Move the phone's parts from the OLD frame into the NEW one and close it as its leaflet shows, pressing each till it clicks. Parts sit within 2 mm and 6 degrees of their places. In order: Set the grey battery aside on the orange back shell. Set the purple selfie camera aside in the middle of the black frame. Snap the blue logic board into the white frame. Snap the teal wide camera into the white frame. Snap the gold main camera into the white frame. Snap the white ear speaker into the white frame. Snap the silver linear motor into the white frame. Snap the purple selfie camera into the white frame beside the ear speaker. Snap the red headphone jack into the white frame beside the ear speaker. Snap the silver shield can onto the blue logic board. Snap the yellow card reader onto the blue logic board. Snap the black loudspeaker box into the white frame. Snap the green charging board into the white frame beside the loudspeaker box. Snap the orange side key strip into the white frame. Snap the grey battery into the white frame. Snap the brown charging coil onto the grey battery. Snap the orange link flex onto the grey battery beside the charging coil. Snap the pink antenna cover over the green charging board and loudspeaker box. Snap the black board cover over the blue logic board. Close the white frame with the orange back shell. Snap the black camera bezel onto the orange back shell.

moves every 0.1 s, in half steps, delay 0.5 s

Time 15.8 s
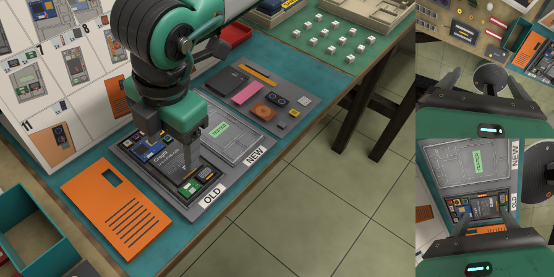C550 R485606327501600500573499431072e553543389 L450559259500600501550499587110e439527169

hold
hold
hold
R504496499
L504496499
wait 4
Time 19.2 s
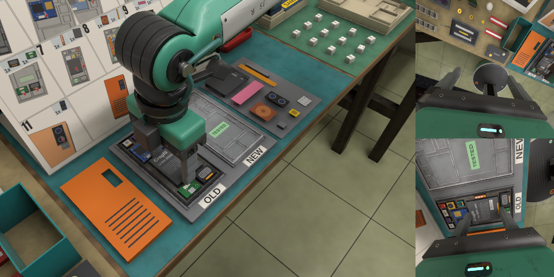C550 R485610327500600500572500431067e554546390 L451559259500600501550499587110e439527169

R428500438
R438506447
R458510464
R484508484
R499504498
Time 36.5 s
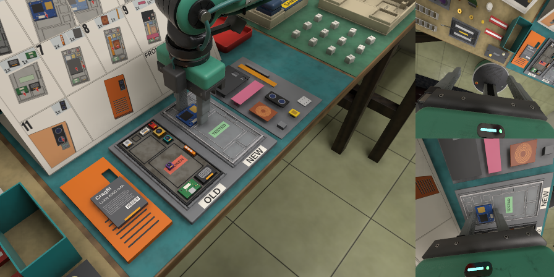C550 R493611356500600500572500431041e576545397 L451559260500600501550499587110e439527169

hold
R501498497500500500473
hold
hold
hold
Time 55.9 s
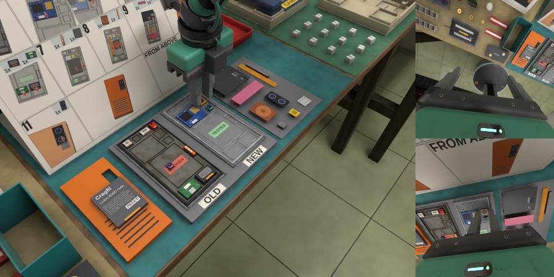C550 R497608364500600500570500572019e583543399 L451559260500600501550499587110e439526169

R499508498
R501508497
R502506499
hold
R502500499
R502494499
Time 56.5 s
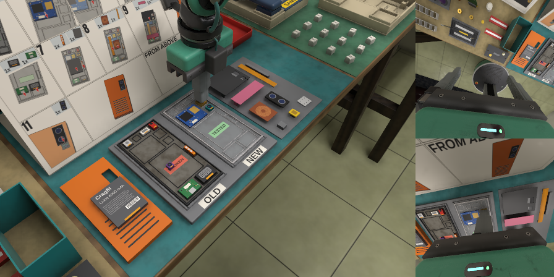C550 R497609365500600500570500572000e583543399 L451559260500600501550499587110e439526169

R502484499
R501474497
R501476497
hold
R502496499
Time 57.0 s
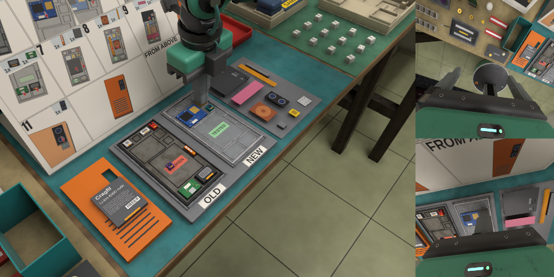C550 R497610365500600500570500572000e583544399 L451559259500600501550499587110e439526169

hold
hold
R493496492500516500514
R482496485500532500500
R474498479500546500500
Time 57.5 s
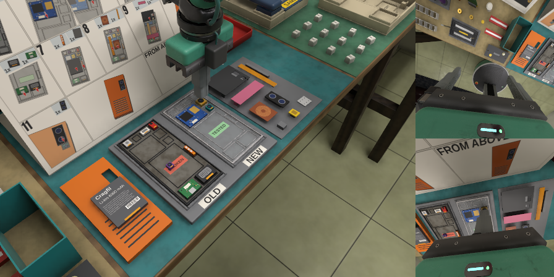C550 R497606365500600500570500572000e583542399 L451559259500600501550499587110e439526169

R468500475500556500500
R465500472500564500500e452500491
R462500469500570500500e447498487
R459500466502576499500e446500485
R458502464502578499500e445502483
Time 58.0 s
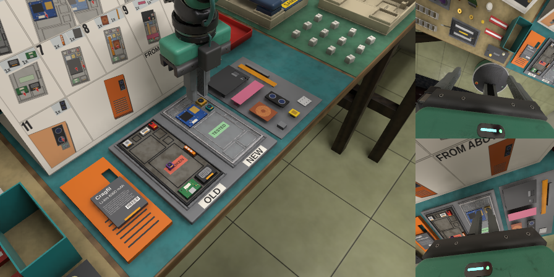C550 R494605363500600500580500560014e581542398 L451559260500600501550499587110e439526169

R457500466501576502500e447502482
R459500468501574502500
R464502470500568500500
R467504473500562500500
R474502479501550502500
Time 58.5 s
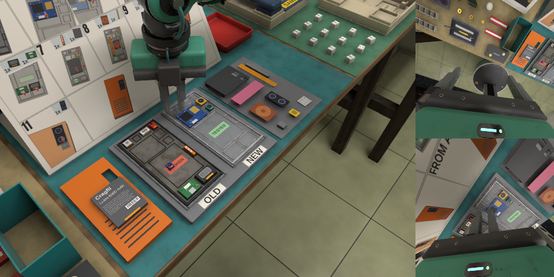C550 R483606354501600500600499493014e566543395 L451559259500600501550499587110e439526169

R481502483501538502500
R490504491500522500500
R497504497
hold
hold
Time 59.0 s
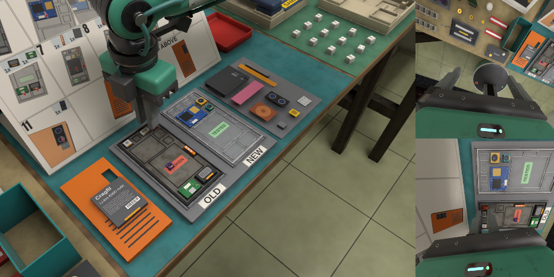C550 R473607347500600500581500441014e556543391 L451559259500600501550499587110e439526169

hold
R502498499
hold
hold
R504504499501500502500
R506510498
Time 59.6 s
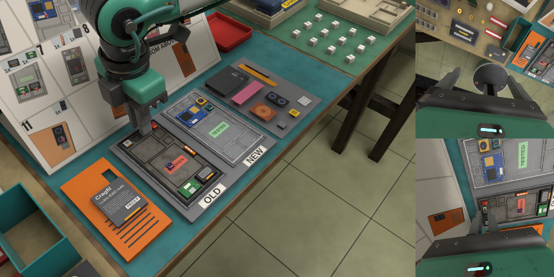C550 R471608345500600500572500430014e553544389 L451559259500600501550499587110e439526169

R506510498
R504506499
R502506499
R502504499
R502502499
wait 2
R502502499500498500497
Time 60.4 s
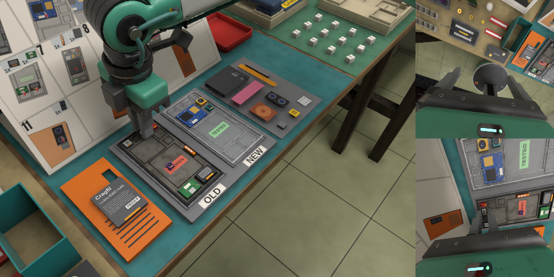C550 R472610345500600500572500430014e554545390 L451559259500600501550499587110e439526169

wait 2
R504502499500500500497
hold
R502504499499500498497
hold
R502504499
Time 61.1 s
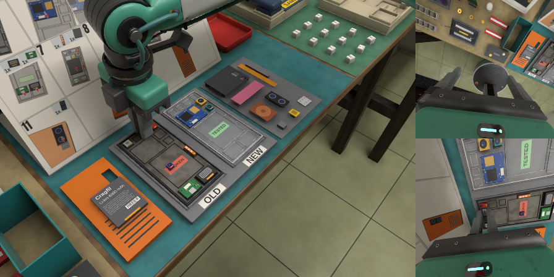C550 R472611345499600500572501431011e554545390 L451559259500600501550499587110e439526169

R502502499
R502496499
R502490499
R502484499
R512484511
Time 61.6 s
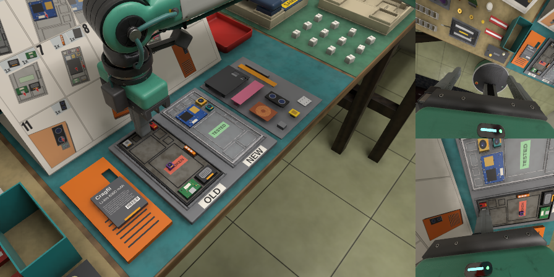C550 R472610345500600500572500431000e553545389 L451559259500600501550499587110e439526169

R532486531
R550490553
R563494567501502502500e579492532
R566498568e581494527
R559502560e570500520
R540504541e546504512
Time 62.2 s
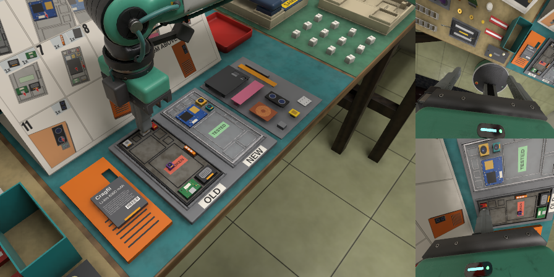C550 R473608347500600500572500431000e554544390 L450559259500600501550499587110e439526169

R519504517e521502505
R505504502
R499502498500500500500
hold
R502498499
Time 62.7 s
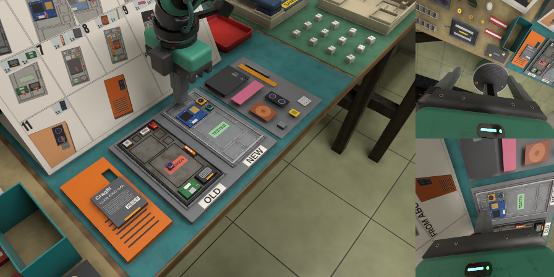C550 R489607364499600501572501430000e574543397 L451559260500600501550499587110e439526169

hold
hold
hold
hold
hold
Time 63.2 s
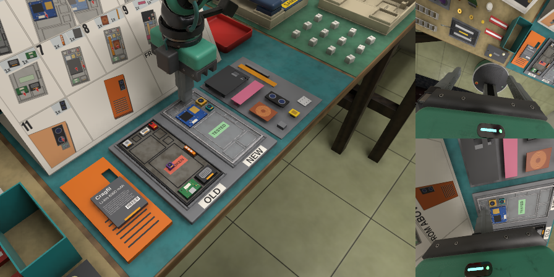C550 R490608365499600500572501430000e577543398 L451559260500600501550499587110e439526169

hold
R501490497500500500514
R498484494
R481486477
R462490456503500501500
R444496437505500502500
R435500427
R441504432503498503500
R454506446
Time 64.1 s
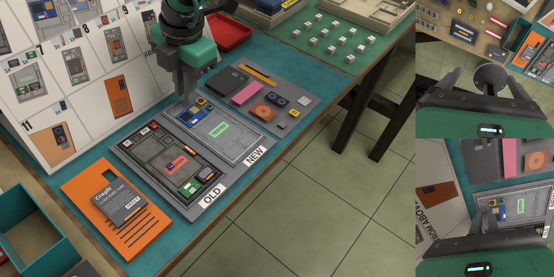C550 R489607364499600500572501430014e577543398 L451559260500600501550499587110e439526169

R474508469501500504500
R492506488e483496493
R502502499e497494499
hold
hold
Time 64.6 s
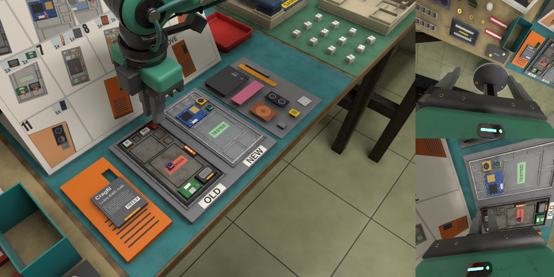C550 R474607348497600503572504431014e555544390 L450559259500600501550499587110e439526169

hold
hold
R502506499
R502512499
R502512499
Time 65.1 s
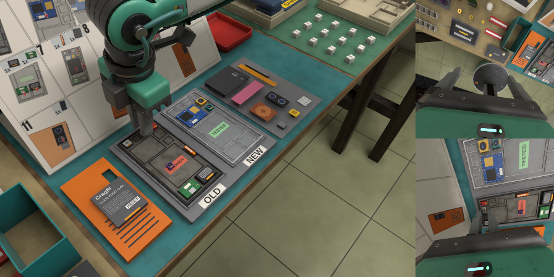C550 R472608345496600504572505431014e554543390 L451559259500600501550499587110e439526169

R502506499
R502504499
R502504499
hold
hold
R503502501500502500497
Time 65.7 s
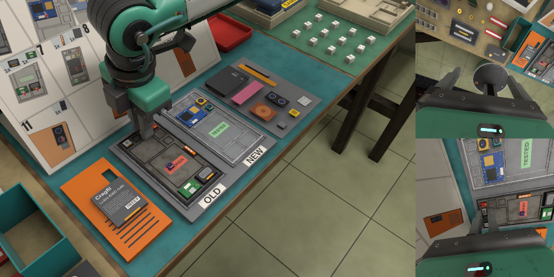C550 R472610345496600503572505431014e554544390 L451559259500600501550499587110e439526169

R503502501500502500496
R504502499
R504502499499500498497
hold
hold
hold
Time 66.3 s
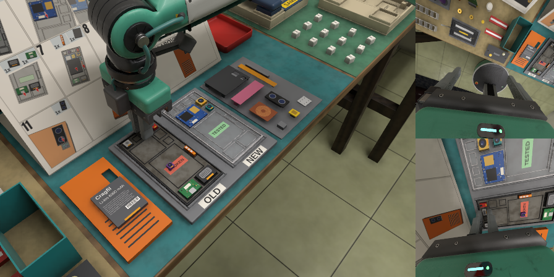C550 R472611345496600504572506431011e554544390 L451559259500600501550499587110e439526169

hold
R502496499
R502492499
R502486499
R505482502
R522484520
R542490541499500498500
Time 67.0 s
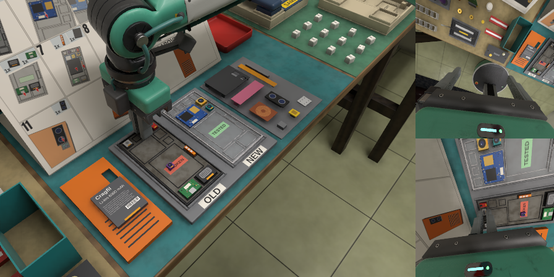C550 R472611345496600503572505430008e554544390 L451559259500600501550499587110e439526169

R559494560497500497500
R566496570494500496500
R563500565
R549502551497500497500
R529504528
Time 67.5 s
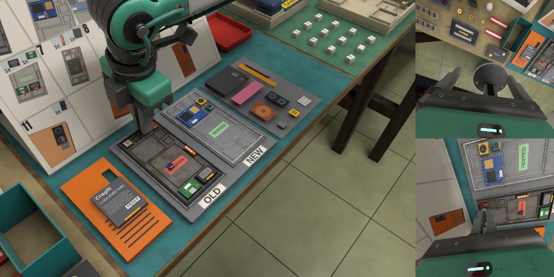C550 R473608347497600504572505430008e556543391 L450559259500600501550499587110e439526169

R510504509
hold
hold
R502498499
hold
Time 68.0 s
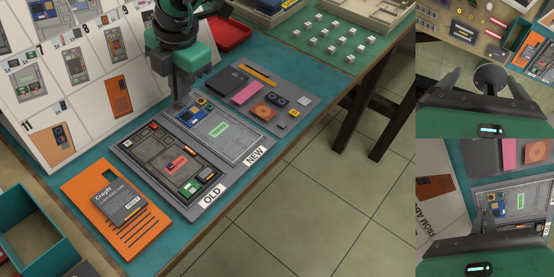C550 R489608364499600500572500430008e576544397 L451559260500600501550499587110e439526169

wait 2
R502502499502498499500
R504508499
R504508499500498500500
R504506499
R502504499
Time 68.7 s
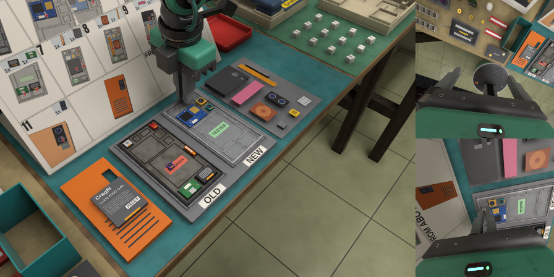C550 R490608365500600500572500430008e577544397 L451559260500600501550499587110e439526169

hold
hold
R501500497500500500504
hold
R502498499
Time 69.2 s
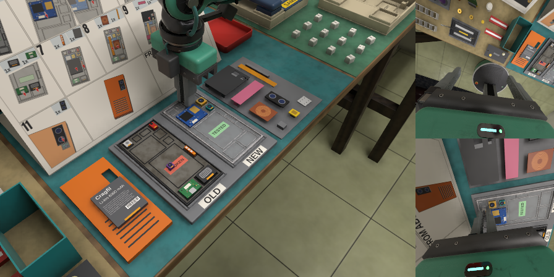C550 R490610365500600500573500431008e577545397 L451559260500600501550499587110e439526169

R502492499
R502486499
hold
hold
hold
R501498497500500500488
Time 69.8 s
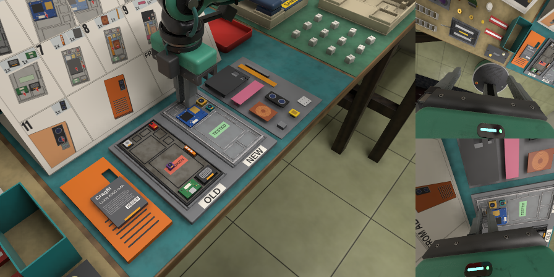C550 R490610365500600500573500431012e577545397 L451559260500600501550499587110e439526169

hold
hold
hold
R501500502
R504504505
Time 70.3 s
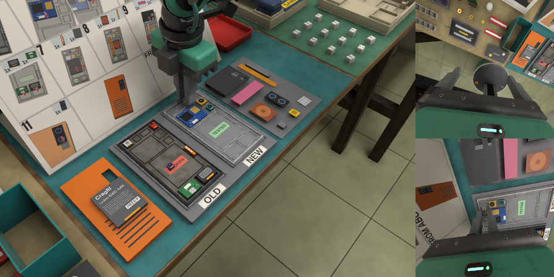C550 R490609365500600500573500431004e577544398 L451559260500600501550499587110e439526169

R504508505
R503508501
R502506499
hold
R502500499
R502492499e496492499
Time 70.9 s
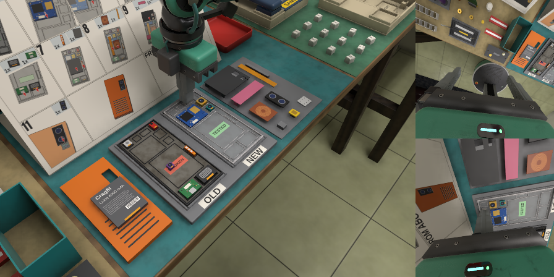C550 R490610365500600500573500431000e577545398 L451559260500600501550499587110e439526169

R502482499
R501474497
R501478497
R502488499
hold
hold
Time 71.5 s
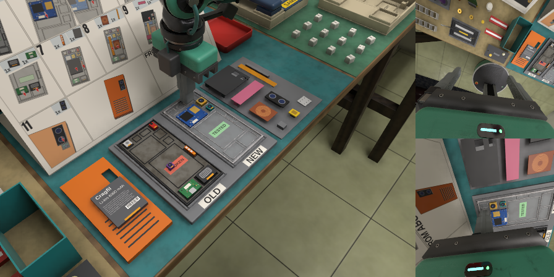C550 R490610366500600500573500431000e577544398 L451559260500600501550499587110e439526169

hold
R482496479503502501516
R464496457
R445498439503500501500
R435500429503500503500
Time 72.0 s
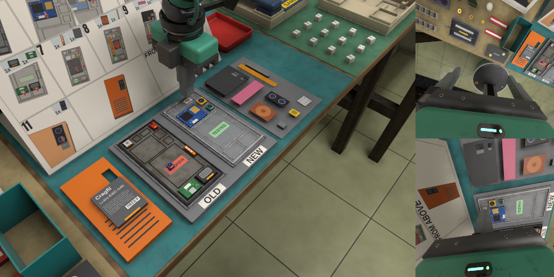C550 R490606365500600500573500431000e577543398 L451559260500600501550499587110e439526169

R431502422503500503500e410498465
R433502423503500503500
R444504435501500504500
R457506449501500504500
R478506474
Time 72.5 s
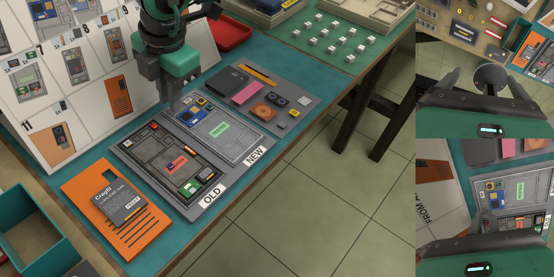C550 R479606354499600502572502431016e563543394 L451559260500600501550499587110e439526169

R495506491
hold
hold
hold
hold
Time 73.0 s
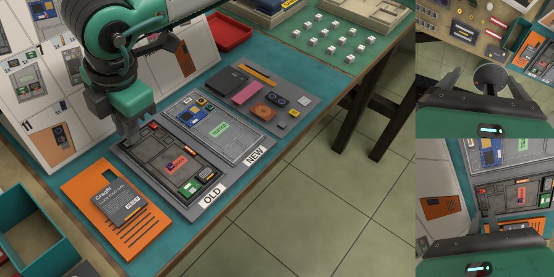C550 R466608339497600504572505431016e546543386 L450559259500600501550499587110e439526169

hold
R502504499
R503508501501498502500
R503510501
R502508499
R502506499
hold
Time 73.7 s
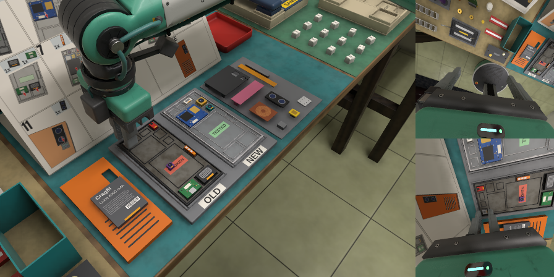C550 R466608339497600504572505431016e546544386 L451559259500600501550499587110e439526169

R502502499
hold
hold
R502502499500500500497
R502502499500500500496
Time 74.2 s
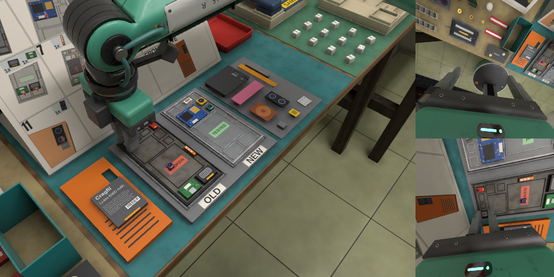C550 R466611339496600504573506432016e547545386 L451559259500600501550499587110e439526169

R502502499
R502502499499500498497
hold
R502502499498500501496
R502502499498500501508
hold
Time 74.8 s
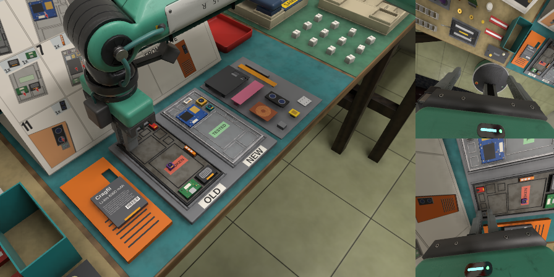C550 R466611339496600504573506431012e547545386 L451559259500600501550499587110e439526169

hold
hold
hold
R502496499
R502490499
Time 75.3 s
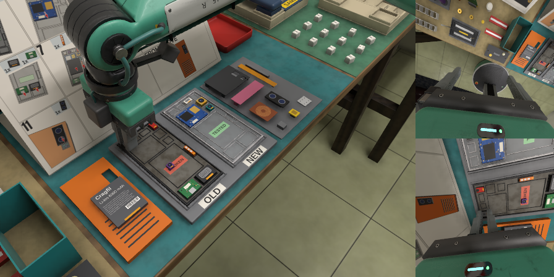C550 R466611339496600503573505431011e547545386 L451559259500600501550499587110e439526169

R502484499
R505482502
R522486522
R542490543499502498500
R559492562497502497500
R569494571496500495500
R565500566496500495500e572496530
R552502552497500497500
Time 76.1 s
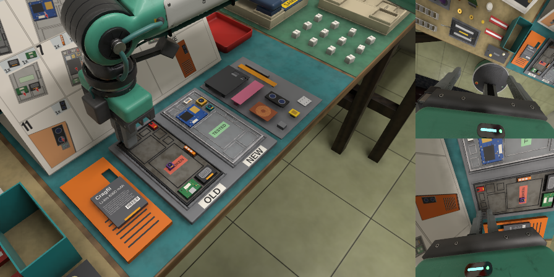C550 R466608340496600503573505432012e549544387 L450559259500600501550499587110e439526169

R529504528
R510506509499500498500
hold
hold
R502498499
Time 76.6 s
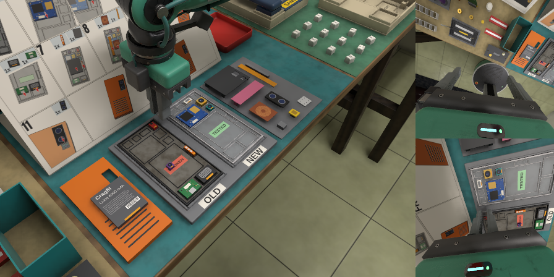C550 R481607355499600501572502431012e565543394 L451559260500600501550499587110e439526169

hold
hold
hold
R501502497
R503506497
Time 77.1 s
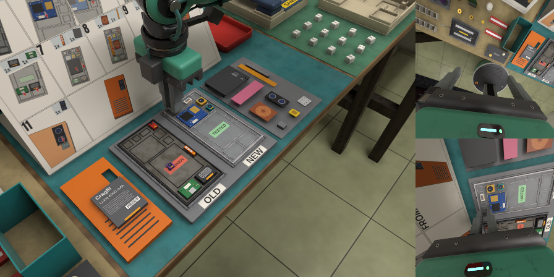C550 R484608359500600500572500431012e569544396 L450559259500600501550499587110e439526169

R503508497
R501506497
R501504497
hold
hold
hold
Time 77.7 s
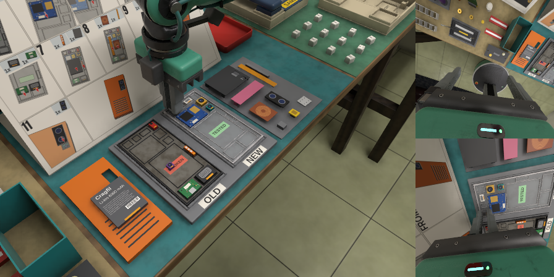C550 R484609359500600500572500431012e569544396 L451559260500600501550499587110e439526169

R500498500500500500514
R500498500500500500504
R502496499
R502488499
R502486499
hold
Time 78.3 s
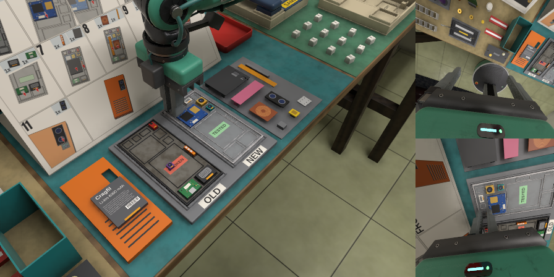C550 R484610358500600500572500431012e569544396 L451559260500600501550499587110e439526169

hold
hold
hold
hold
R501498497500498500485
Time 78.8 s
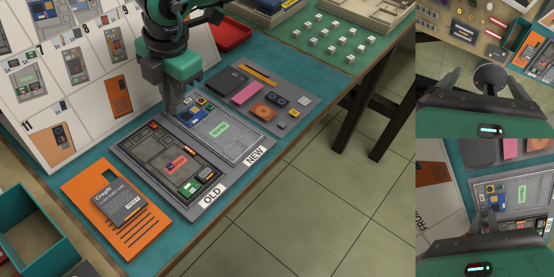C550 R484609359500600500572500431016e569544396 L451559259500600501550499587110e439526169

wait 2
R502498499
R502500499
R502504499500502500500
R501508497
R501510497
hold
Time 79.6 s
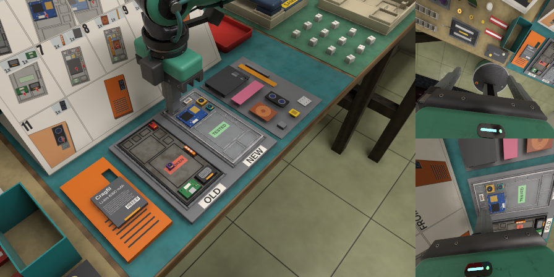C550 R484609358500600500573500432000e569544396 L451559260500600501550499587110e439526169

R502504499
R502500499
R502492499
R502482499
R502474499
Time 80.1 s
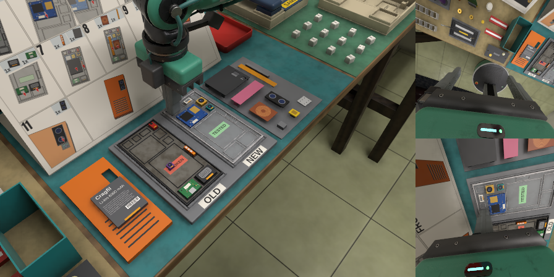C550 R484610358500600500572500431000e569545396 L451559259500600501550499587110e439526169

R501476497
hold
hold
hold
R503496478500500500515
R503496453
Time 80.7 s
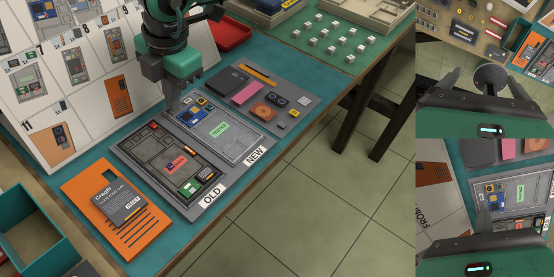C550 R484606358500600500572500431000e569543396 L451559259500600501550499587110e439526169

R501496430
R501498417502502499500
R503502410e449500482
R504504412e451498481
R504504425
